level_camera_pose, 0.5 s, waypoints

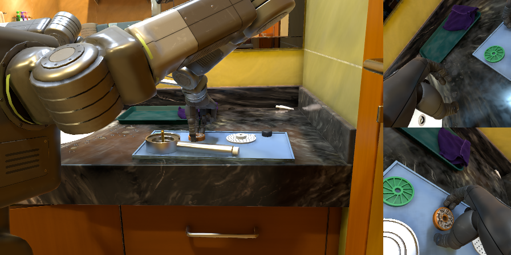R 4 301 984, 0 100 0, 24 0 97, 59, tips 15 10 124, 24 84 125, 7 84 125, -10 40 66, -21 39 60. L -255 199 991, 0 100 0, -40 0 -92, 44, tips 15 -18 125, 23 -76 126, 6 -76 125, -10 -40 66, -22 -39 60. Base. Camera 322, -1 27 96, 100 4 0
R501575496500600500524500597059t500500500i500500500m500500500r500500500l500500500 L436550498500600500460500408044t500500500i500500500m500500500r500500500l500500500 B500500500

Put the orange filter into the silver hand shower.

R501575496500600500524500597048t500506500i500494500m500495500l500501500
